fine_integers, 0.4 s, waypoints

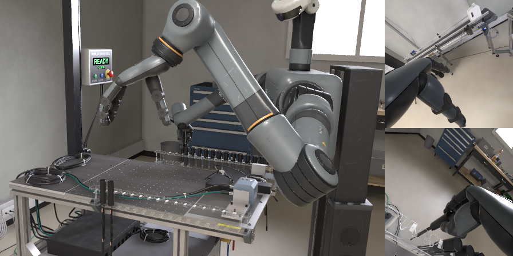R 423 -752 58, -1 -2 -100, -32 -95 2, 18, tips 17 28 123, 25 63 125, 6 62 124, -14 43 56. L 462 393 414, 0 0 -100, -100 0 0, 96, tips 17 13 122, 29 -106 123, 6 -107 125, -18 -107 121. Base. Camera 328 1175 570, 3 -98 -21, -100 -3 3
42319,-75151,5843,30811,-4997,-29,1756,1675,2841,12340,2496,6307,12487,560,6187,12429,-1354,4264,5635,46197,39292,41391,22209,-22214,-5,9600,1685,1266,12195,2906,-10599,12349,560,-10691,12459,-1799,-10702,12099,0,0,0

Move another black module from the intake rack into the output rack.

42592,-74350,5938,30877,-5007,60,263,1951,4985,11645,2395,5091,12075,560,5283,12031,-1338,4220,5673,46185,39319,41389,22197,-22202,-30,9600,1685,1263,12196,2906,-10597,12349,560,-10689,12459,-1799,-10703,12099,0,-1,-2
